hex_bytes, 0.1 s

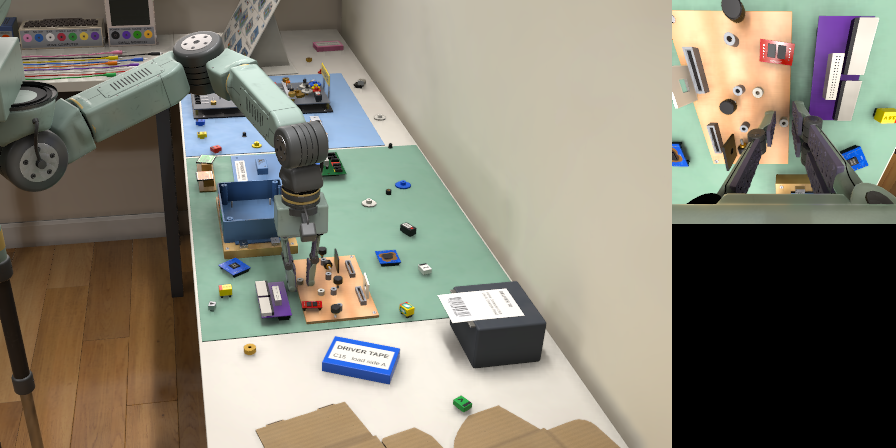R -45 771 1225, 0 100 1, -98 0 -19, 21. Base. Camera 1578, 1 48 88, 100 -2 0

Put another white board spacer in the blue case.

801801804800800800ED8800800800
